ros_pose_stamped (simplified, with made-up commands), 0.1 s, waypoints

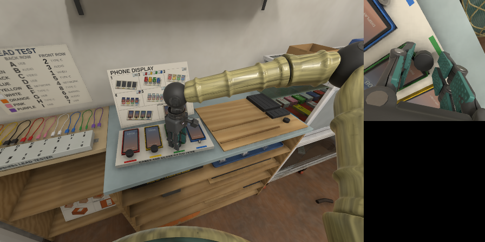R 565 22 907, 0 0 -100, -83 56 0, 41. Base. Camera 135 0 1389, 76 0 -65, 1 -100 0
pose: {position: {x: 0.5655, y: 0.0220, z: 0.9067}, orientation: {x: 0.467, y: -0.884, z: 0.001, w: 0.002}}
gripper: {position: 0.0413}
base: {forward: 0.0000, left: 0.0000, turn_left: 0.000}

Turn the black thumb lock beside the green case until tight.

pose: {position: {x: 0.5653, y: 0.0229, z: 0.9057}, orientation: {x: 0.559, y: -0.829, z: 0.000, w: 0.002}}
base: {forward: 0.0002, left: 0.0001, turn_left: -0.001}
